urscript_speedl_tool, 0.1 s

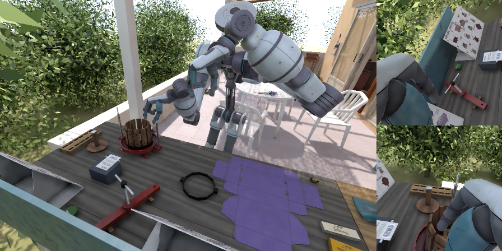R -203 463 881, -31 90 -32, -85 -11 51, 23, tips 22 28 153, 22 88 155, 8 54 93. L 58 213 633, 2 100 -6, 94 0 34, 40, tips 21 -14 153, 21 -94 154, 8 -55 93. Base. Camera 743, 2 49 87, 100 -4 0

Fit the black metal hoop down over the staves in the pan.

speedl(in_tool([0.038, -0.111, 0.018, 0.34, -0.06, -0.60]), a=5) # right
rq_move(206) # right
set_thumb([0.000, 0.000, 0.000]) # right
set_index([0.000, 0.000, 0.000]) # right
set_middle([0.000, 0.000, 0.000]) # right
speedl(in_tool([-0.014, 0.050, 0.102, 0.02, -0.11, 0.71]), a=5) # left
rq_move(193) # left
set_thumb([-0.001, -0.027, 0.000]) # left
set_index([0.000, 0.000, 0.000]) # left
set_middle([0.000, 0.000, 0.000]) # left
set_base([0.000, 0.000, 0.00])
